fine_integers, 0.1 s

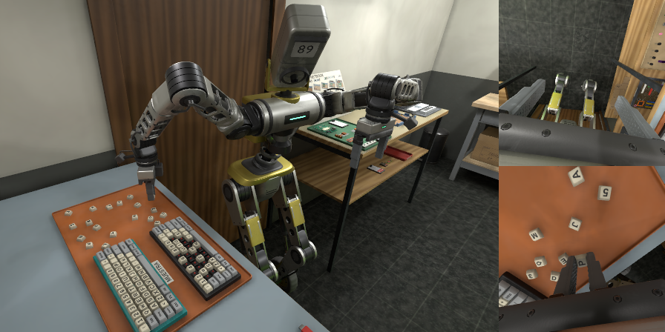R -33 -495 48, 0 -1 -100, -91 43 0, 17. L 398 13 243, 0 0 -100, 0 -100 0, 110. Base. Camera 822 -720 619, -71 52 -47, 57 82 4
-3291,-49481,4768,16832,-26503,82,1691,39816,1335,24320,31409,35,16,11000,0,0,0

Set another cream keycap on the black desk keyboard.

2599,-49841,5368,13134,-28596,17,1099,39866,1333,24288,31403,35,3,11000,23,3,-2
